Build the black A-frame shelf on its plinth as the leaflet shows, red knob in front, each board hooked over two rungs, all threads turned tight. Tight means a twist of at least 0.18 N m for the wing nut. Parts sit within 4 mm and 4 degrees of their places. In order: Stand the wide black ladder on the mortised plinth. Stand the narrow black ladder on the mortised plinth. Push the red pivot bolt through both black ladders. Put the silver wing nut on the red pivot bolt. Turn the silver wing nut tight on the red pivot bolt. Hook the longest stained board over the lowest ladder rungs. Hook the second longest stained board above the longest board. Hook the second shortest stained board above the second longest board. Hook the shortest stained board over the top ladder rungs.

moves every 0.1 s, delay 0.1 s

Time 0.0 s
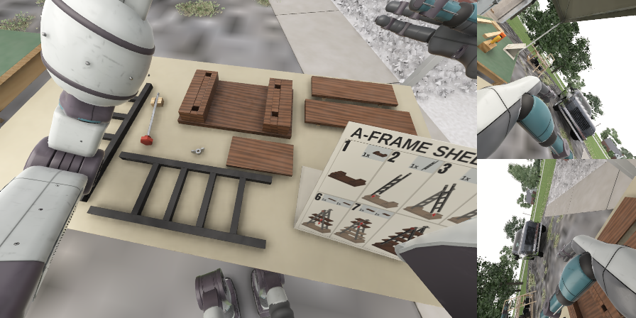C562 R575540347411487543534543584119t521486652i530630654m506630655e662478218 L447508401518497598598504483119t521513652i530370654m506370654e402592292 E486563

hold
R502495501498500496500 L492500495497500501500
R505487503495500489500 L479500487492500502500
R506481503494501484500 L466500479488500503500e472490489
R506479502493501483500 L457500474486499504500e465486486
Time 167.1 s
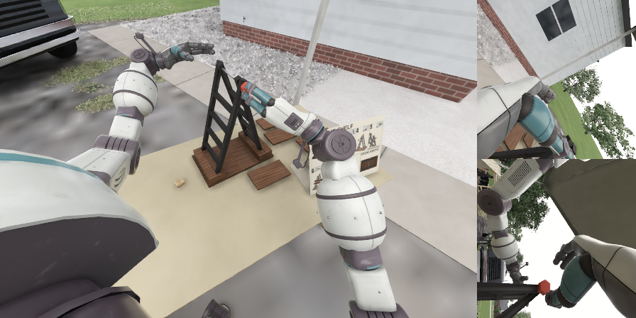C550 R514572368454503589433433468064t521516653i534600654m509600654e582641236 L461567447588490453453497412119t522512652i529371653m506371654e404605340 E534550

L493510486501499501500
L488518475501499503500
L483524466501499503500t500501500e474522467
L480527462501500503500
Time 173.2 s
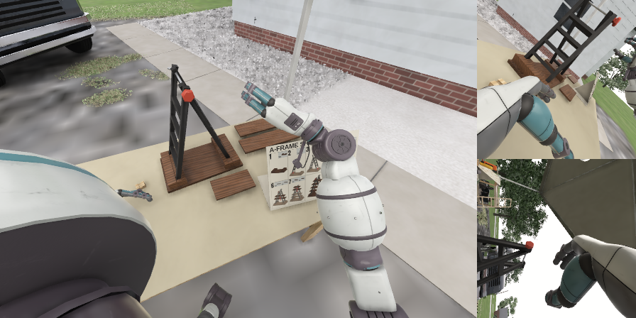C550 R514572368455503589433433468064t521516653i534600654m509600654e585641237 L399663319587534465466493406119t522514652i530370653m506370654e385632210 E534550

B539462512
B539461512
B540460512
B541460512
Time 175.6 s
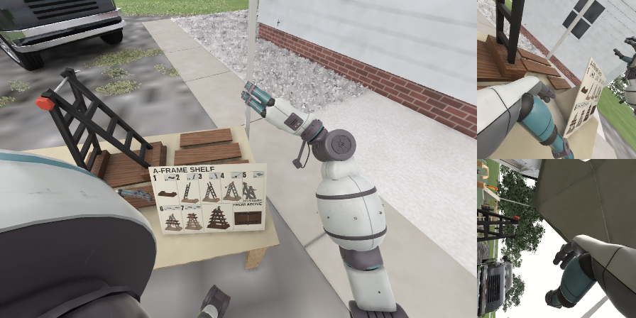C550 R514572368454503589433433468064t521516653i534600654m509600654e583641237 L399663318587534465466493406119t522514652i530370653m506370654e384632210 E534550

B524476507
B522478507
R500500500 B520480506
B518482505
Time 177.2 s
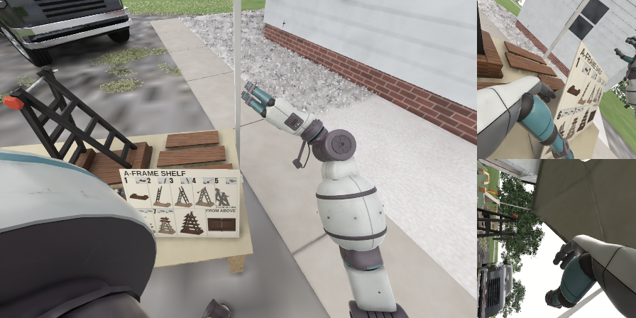C550 R514572368454503589433433468064t521516653i534600654m509600654e582641237 L396662321586537465467489406119t522514652i530370653m506370654e378630212 E534550

L475482530495497517500
L480479535495497517500
L486478538495496517500
L492476540496496518500
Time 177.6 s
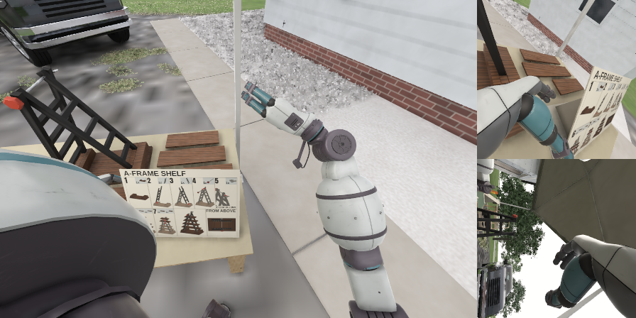C550 R514572368454503589433433468064t521516653i534600654m509600654e582641236 L386654335576554465475475406119t522514652i530370653m506370654e364620222 E534550

L497475541497497518500
L503475541497497518500
L508476541497497518500
L512476541498497518500
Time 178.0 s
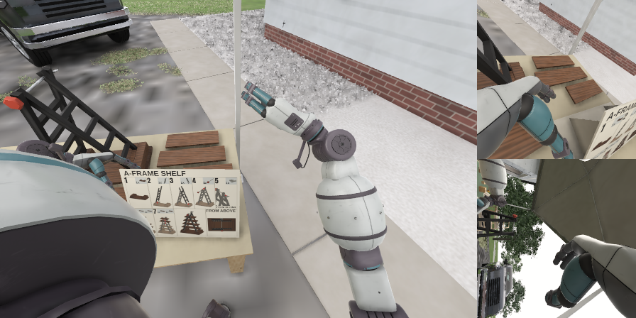C550 R514572368455503589433433468064t521516653i534600654m509600654e582641236 L385645352562570465487465407119t522514652i530370653m506370654e352610237 E534550

L515477540500498518500
L520480539501498518500
L524484539502499518500
L529490538503500518500
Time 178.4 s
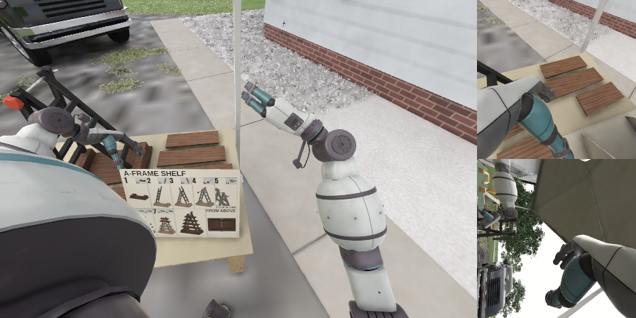C550 R514572368455503589433433468064t521516653i534600654m509600654e582641236 L391636369542584466500462408119t522514652i530370653m506370654e344599256 E534550

L533495538505500517500
L537503536507501516500
L540510532508501515500
L541516529508501513500
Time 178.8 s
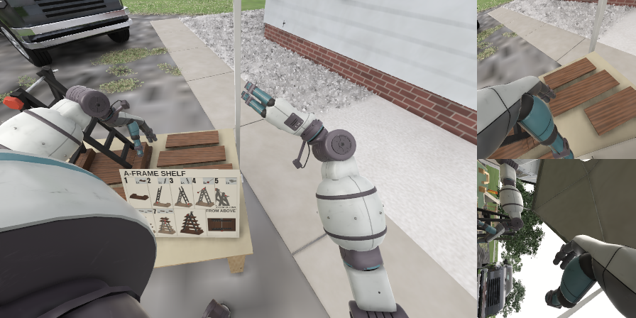C550 R514572368455503589433433468064t521516653i534600654m509600654e582641236 L405636386520594472508470405119t522514652i530370653m506370654e343590277 E534550

L541520526509501511500
L541524524509501510500
L540526521509501509500
L533523517508501507500e510484537
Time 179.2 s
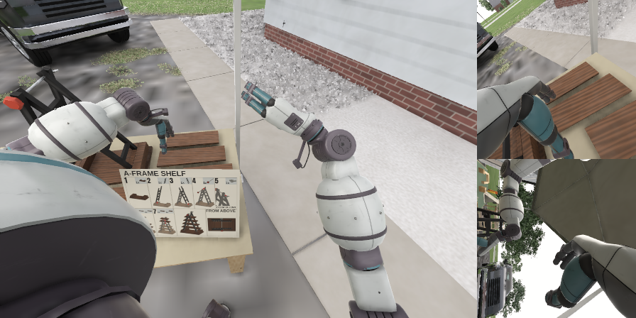C550 R514572368455503589433433468064t521516653i534600654m509600654e582641236 L421644397503598483511483402119t522514652i530370653m506370654e346582296 E534550

L527520513506501505500e510485532
L523518511505501504500e510483530
L522517510505500503500e513494526
L521517510505500503500e516519514
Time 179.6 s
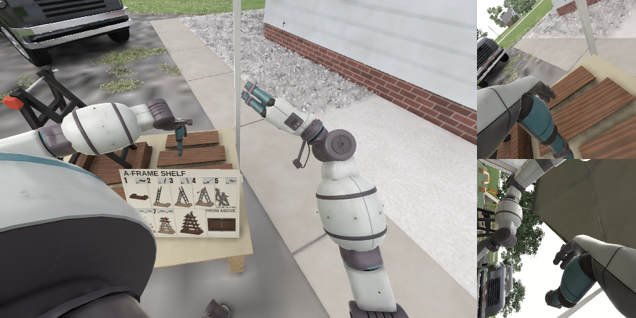C550 R514572368455503589433433468064t521516653i534600654m509600654e582641236 L432653404494599491511492401119t522514652i530370653m506370654e351576310 E534550

L521518509504501503500e520538506
L522515509504501503500e521537505
L520515508504500503500
L514510506503500502500
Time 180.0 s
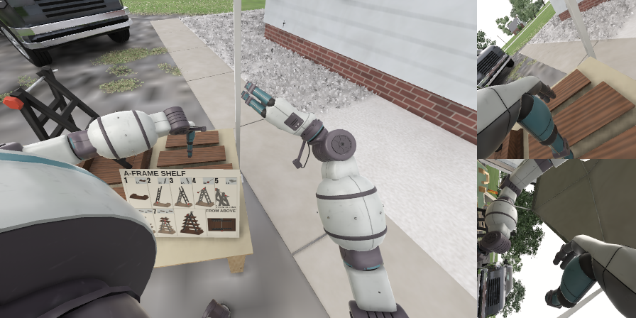C550 R514572368455503589433433468064t521516653i534600654m509600654e582641236 L441659408489599497511498401119t522514652i530370653m506370654e360590312 E534550

hold
L501500500
hold
hold
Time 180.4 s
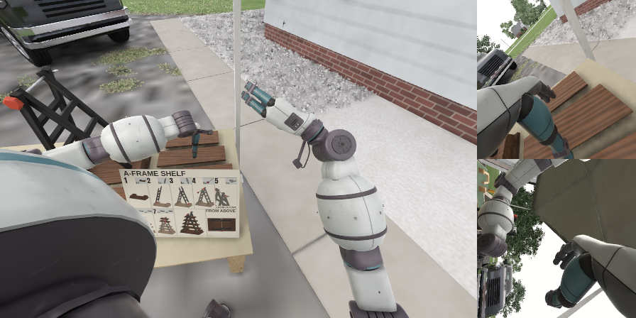C550 R514572368454503589433433468064t521516653i534600654m509600654e582641236 L443661409488599499511500401119t522514652i530370653m506370654e361593313 E534550

L501509501
L501522501
L501532501
L501534501
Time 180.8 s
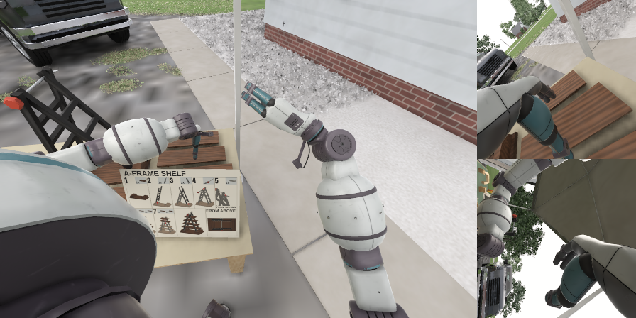C550 R514572368454503589433433468064t521516653i534600654m509600654e582641236 L443667409488599499511500401119t522514652i530370653m506370654e363598311 E534550

L500530501
L500530498
L499528496e504510497
L499525495
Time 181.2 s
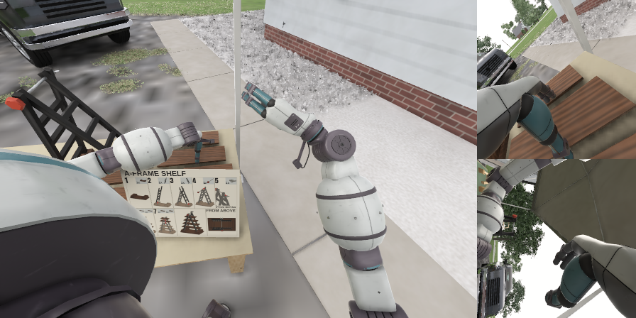C550 R514572369454503589433433468064t521516653i534600654m509600654e581641237 L443677412488599499511501401119t522514652i530370653m506370654e366603311 E534550

R497500502 L498499503500500500500
L498498503
hold
hold
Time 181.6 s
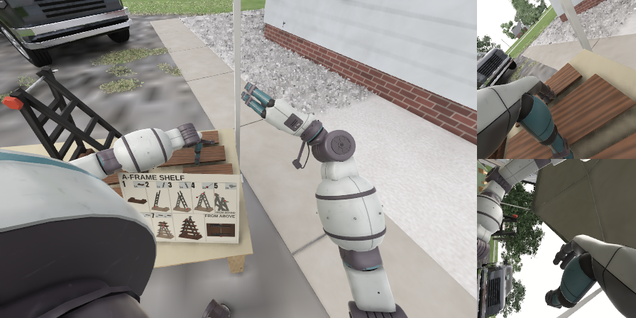C550 R514572368454503589433433468064t521516653i534600654m509600654e582641236 L443677411488599499511501401119t522514652i530370653m506370654e366602310 E534550

hold
Le499493503
R500501500 Le496482510
Le494474516
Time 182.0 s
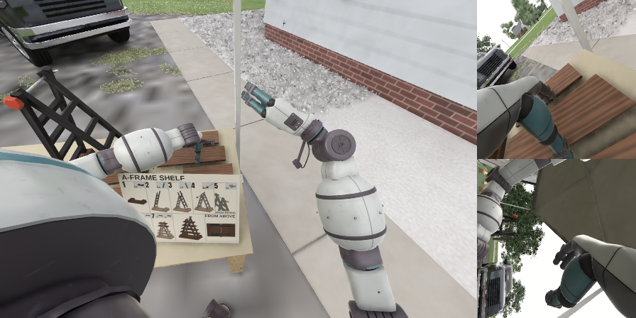C550 R514572369454503589433433468064t521516653i534600654m509600654e581641236 L444677412488599500511501401119t522514652i530370653m506370654e365599312 E534550

Le494472517
Le495473516
L500499500e497474515
Le498477514
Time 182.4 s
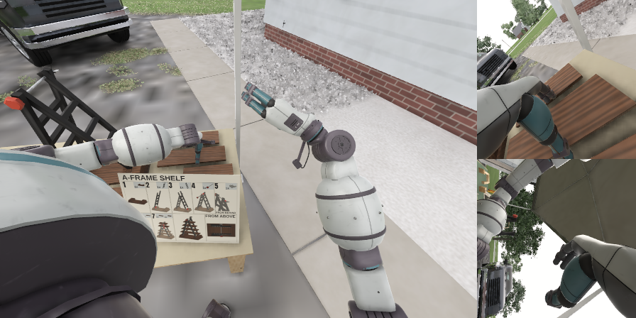C550 R514572368454503589433433468064t521516653i534600654m509600654e581641236 L444677412488599500511501401119t522514652i530370653m506370654e364588319 E534550

Le499478513
Le500480512
Le501481511
Le501482510
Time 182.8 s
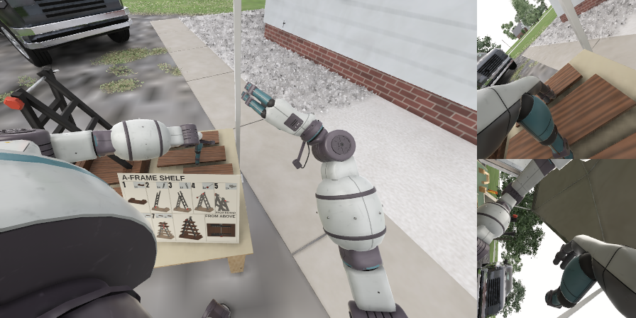C550 R514572368455503589433433468064t521516653i534600654m509600654e581641236 L444677412488599500511501401119t522514652i530370653m506370654e364580324 E534550

Le501484509
Le501485509
L499500500e502487508
Le501491505
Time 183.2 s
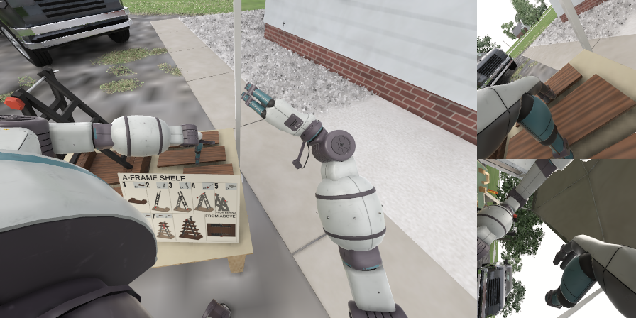C550 R514572368454503589433433468064t521516653i534600654m509600654e581641236 L444677411488599500511501401119t522514652i530370653m506370654e365573328 E534550

hold
hold
hold
hold
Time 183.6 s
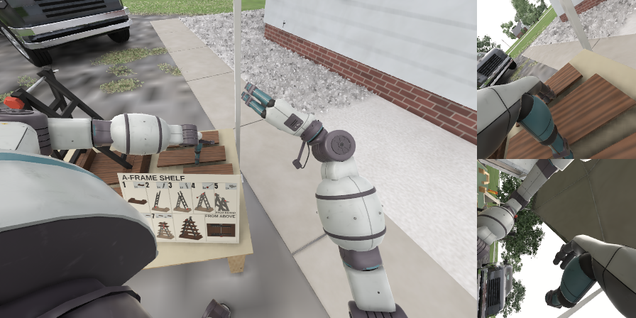C550 R514572368454503589433433468064t521516653i534600654m509600654e581641236 L443677411488599500511501401119t522514652i530370653m506370654e365572329 E534550

L501505499
L501509498
L501511498
L500509499
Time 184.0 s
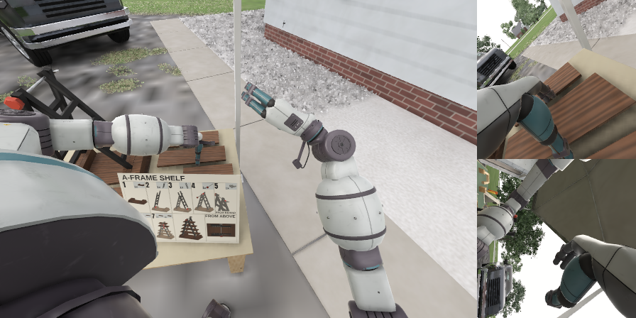C550 R514572368454503589433433468064t521516653i534600654m509600654e581641236 L444679411488599499511501401119t522514652i530370653m506370654e365574329 E534550

L500509498
L500511496
Lt501498501
hold
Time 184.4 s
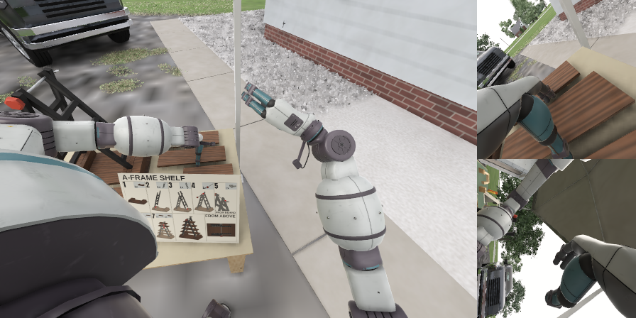C550 R514573369454503589433433468064t521516653i534600654m509600654e581641237 L444680411489599497511499401119t520515651i530370653m506370654e366575329 E534550

L498509497502500501500t503497501
hold
hold
Lt503496501
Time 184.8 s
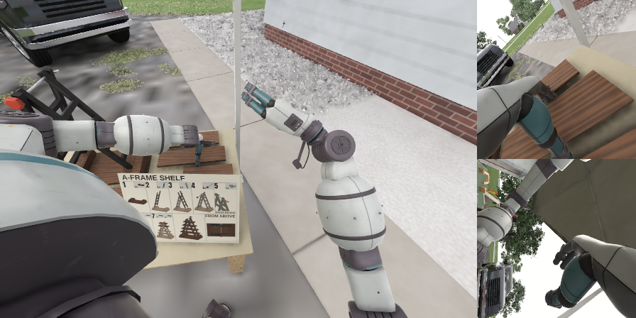C550 R514573368454503589433433468064t521516653i534600654m509600654e581641237 L444680411489599495512497401119t520515651i530370653m506370654e366575329 E534550

L499509498
R500500501 Lt503496502
Lt504496502
Lt504495502
hold
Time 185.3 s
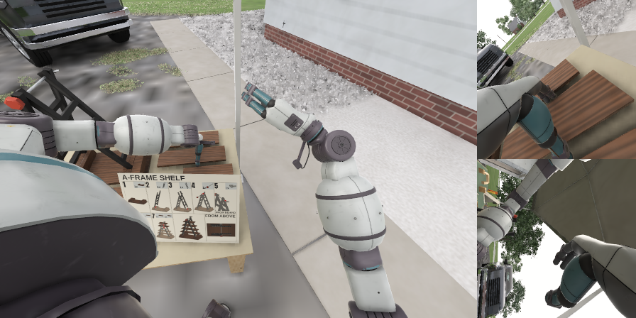C550 R514572368454503589433433468064t521516653i534600654m509600654e581641236 L444680411489599495511497401119t521515651i530370653m506370654e366575329 E534550

Lt502495502i500507501m500503500
Lt501494502i500509501m500505500
Li500507501m500505500
Lt501493502i500501500m500505500
Lm500505500
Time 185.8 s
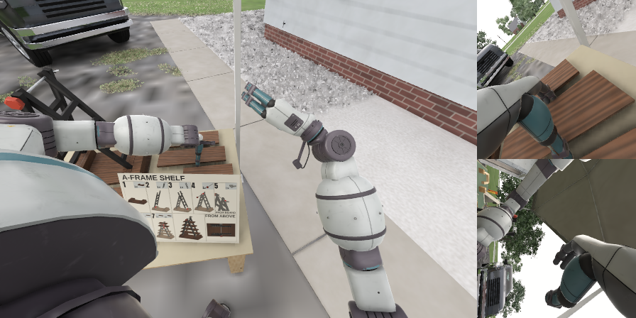C550 R514572368454503589433433468064t521516653i534600654m509600654e581641236 L444681411489599495511497401118t520515651i530378654m506375654e366575329 E534550

Lt502494502m500505500
Lt502495502m500505500
Lt502493502m500499500
Lt502494502m500498500
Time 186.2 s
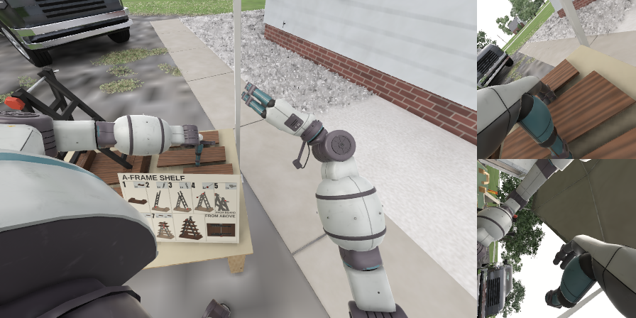C550 R514572368454503589433433468064t521516653i534600654m509600654e581641236 L444681411489599495512497401116t520515651i530377654m506380654e366575329 E534550

Lt502492502
Lt502491502
Lt502493502
hold
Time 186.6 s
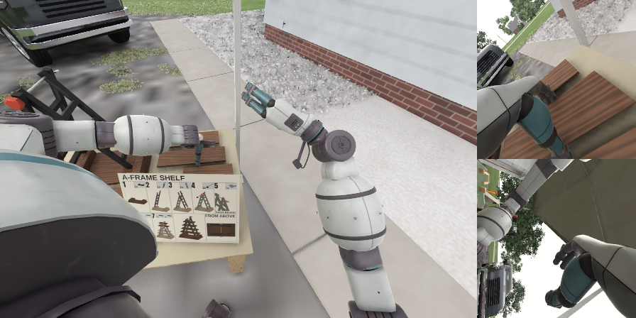C550 R514572368454503589433433468064t521516653i534600654m509600654e581641237 L444680411489599495512497401116t520514651i530377654m506378654e366575330 E534550

Lt502489502
hold
hold
Lt502487502
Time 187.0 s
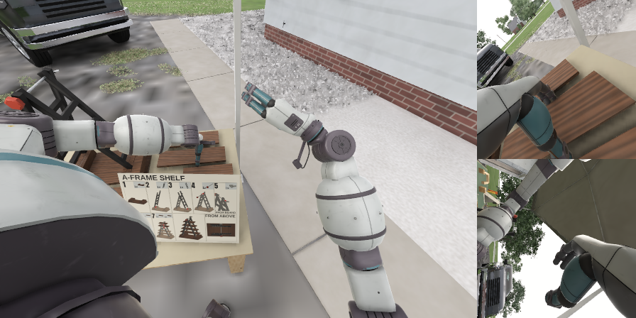C550 R514572368454503589433433468064t521516653i534600654m509600654e581641237 L444680411489599495511496401116t519514651i530377654m506378654e366575330 E534550

Lt502488502
hold
Lt502489502
hold
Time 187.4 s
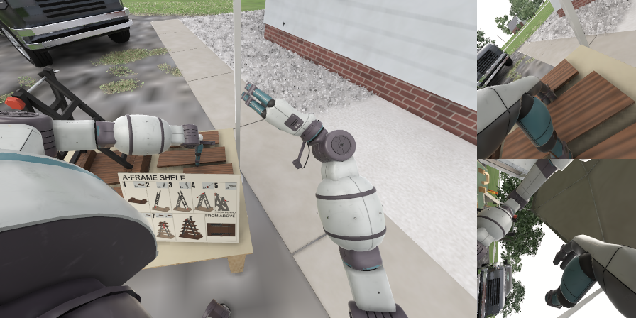C550 R514572368454503589433433468064t521516653i534600654m509600654e581641237 L444680411489599495511496401113t519510652i530377654m506377654e366574330 E534550

Lt502490501
hold
Lt502491501
Lt501496501i500502500m500501500
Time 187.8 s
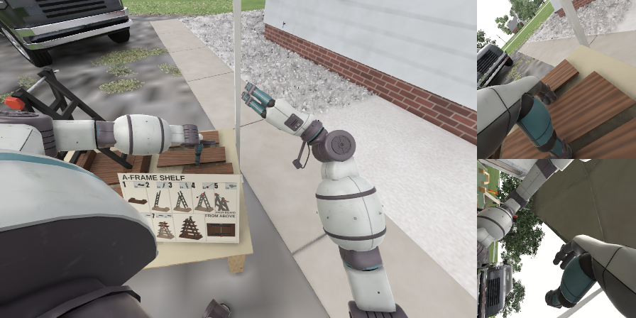C550 R514572368454503589433433468064t521516653i534600654m509600654e581641236 L444681410488599495512497401105t521503653i530377654m506377654e366575329 E534550

Lt500491501i500507501m500504500
Lt500489501
Lt500488501i500507501m500504500
Lt500487501i500508501m500505500
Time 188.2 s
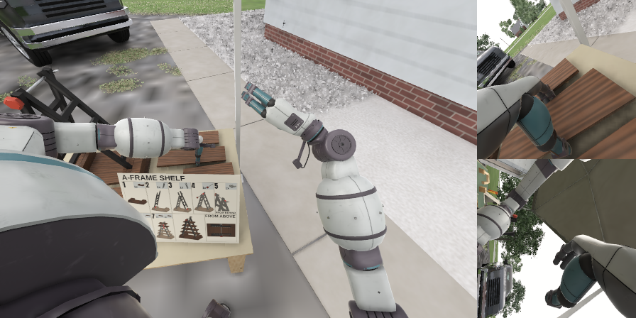C550 R514572368454503589433433468064t521516653i534600654m509600654e581641236 L444682410488599498511500401104t521502653i530378654m506378654e366576329 E534550

Lt500486502i500509502
hold
Lt500484502i500510502m500505501
L500500500
L500495500t500482501i500511502m500506501
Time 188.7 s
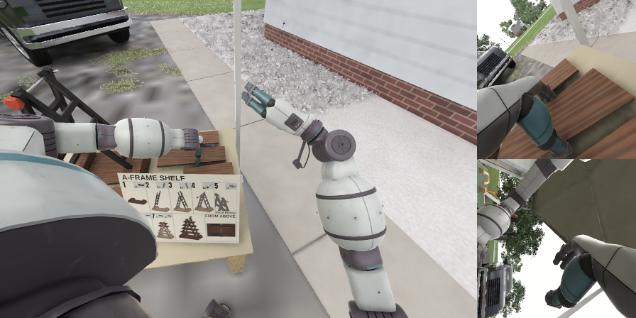C550 R514572368454503589433433468064t521516653i534600654m509600654e581641236 L444682410488599498511500401103t521502653i530378654m506378655e366576329 E534550

L500487500
L500478500t500480501i499513502m500507500
L500472499
L499472500t500479501i499515502m500508500
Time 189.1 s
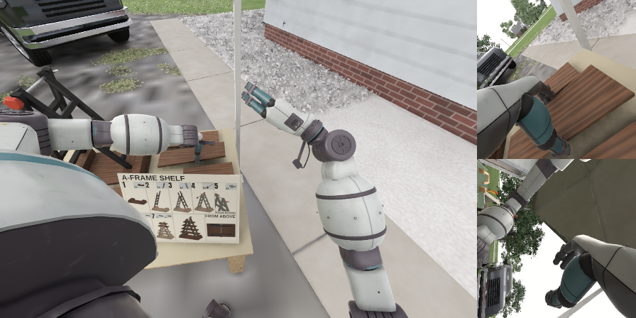C550 R514572368454503589433433468064t521516653i534600654m509600654e581641236 L444674410488599499511500401103t521501653i530378655m506378655e364571328 E534550

L500476500
L500485500t500477501i500516502m500509500
hold
Lt500475500i500517502
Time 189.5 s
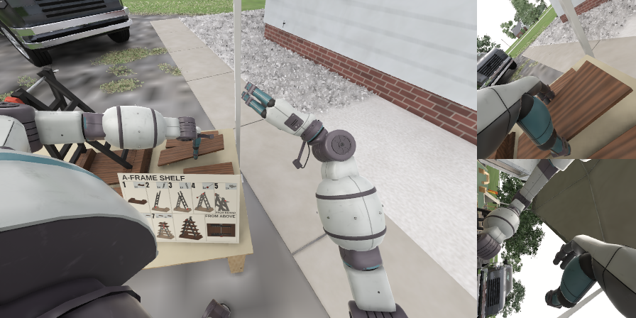C550 R514572368454503589433433468064t521516653i534600654m509600654e581641236 L444667410488599499511500401103t521501653i530379655m506378655e362567328 E534550

Lt500473500m500509500
hold
Lt501472500i500519502m500510500
Lt501471500m500511500
L500500501
hold
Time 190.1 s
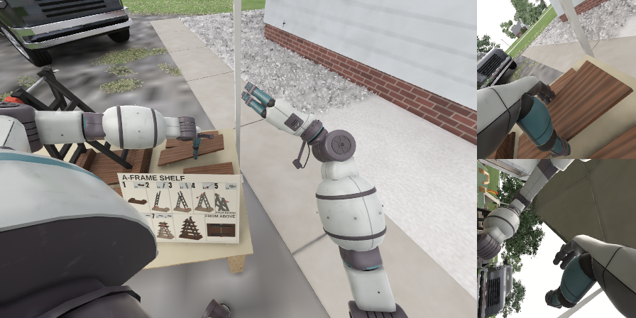C550 R514572368454503589433433468064t521516653i534600654m509600654e581641236 L444668410488599499511500401102t520501653i530379655m506378655e362567328 E534550

hold
hold
L500509500
L500518500
L500523499
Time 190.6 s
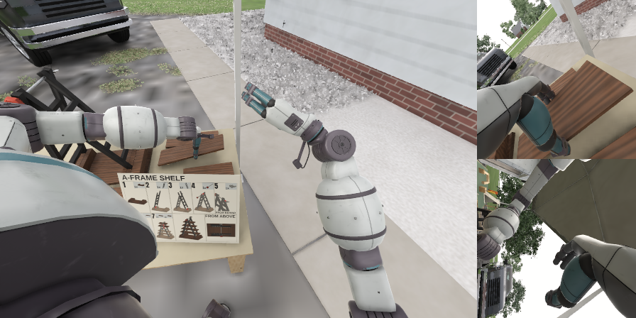C550 R514572368454503589433433468064t521516653i534600654m509600654e581641236 L444670411488599499511500401102t520501653i530379655m506378655e363570328 E534550

L500521500
L500520499
L500516499
L500512500
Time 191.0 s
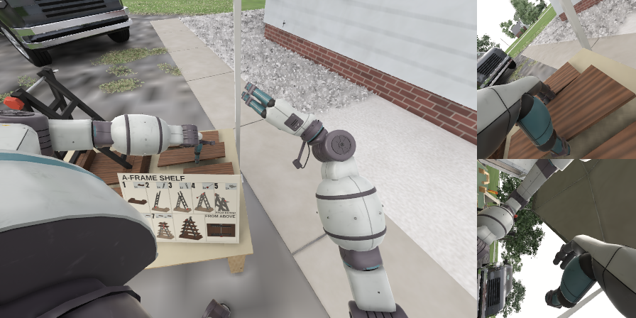C550 R514572368454503589433433468064t521516653i534600654m509600654e581641236 L444679410487599499511500401102t520501653i531379655m506378654e365575328 E534550

L500509500
L500506500
hold
hold
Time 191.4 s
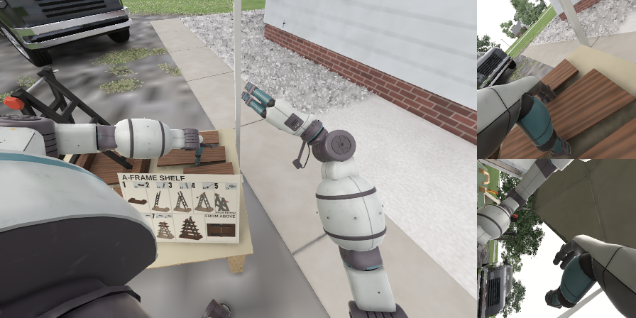C550 R514572368454503589433433468064t521516653i534600654m509600654e581641236 L444682411487599499511500401102t520501653i531379655m506379654e366577328 E534550

hold
Lt501477501i499514502m500508500
Lt500492501i500505501m500503500
Lt500501500i500499500m500499500
hold
Li500499500m500499500
Lt501500500m500499500
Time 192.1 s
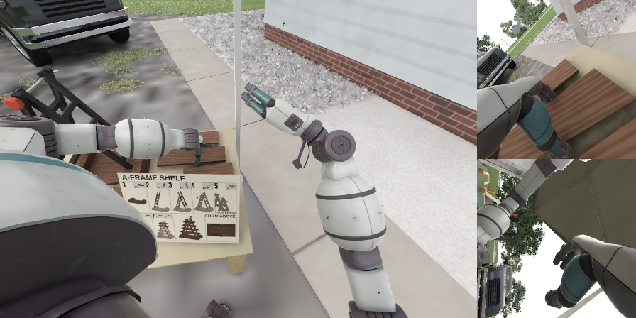C550 R514573368454503589433433468064t521516653i534600654m509600654e581641236 L444682411488599499511500401107t520504653i531377654m506377654e366577328 E534550

Lt500502500i500498500m500497500
Lt501507500i500495499m500494500
Lt501509499i500494499m500494500
Lt501507499i499497500
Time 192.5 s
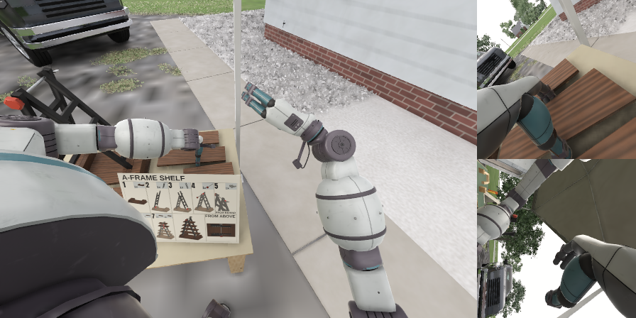C550 R514572368454503589433433468064t521516653i534600654m509600654e581641236 L444683411488599499511500401119t521511652i531372654m506371654e366577328 E534550

Li499499500
hold
Lt501501500
hold
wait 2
